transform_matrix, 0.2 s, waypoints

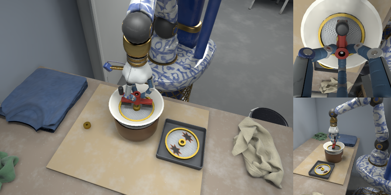R 444 138 1002, 0 0 -100, -100 -3 0, 21, tips 0 -19 145, 16 9 145, -15 9 145. Base. Camera 789 416 1507, -53 -37 -76, -60 80 4
matrix: 0.034 -0.999 -0.004 0.444 -0.999 -0.034 -0.005 0.138 0.005 0.004 -1.000 1.002; gripper: 0.021; thumb: 0.000 -0.019 0.145; index: 0.016 0.009 0.145; middle: -0.015 0.009 0.145
base: 0.000 0.000 0.000

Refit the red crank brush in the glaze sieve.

matrix: 0.034 -0.999 -0.002 0.444 -0.999 -0.034 -0.005 0.138 0.005 0.002 -1.000 0.981; gripper: 0.006; thumb: 0.000 -0.003 0.137; index: -0.004 -0.003 0.133; middle: 0.004 -0.003 0.132
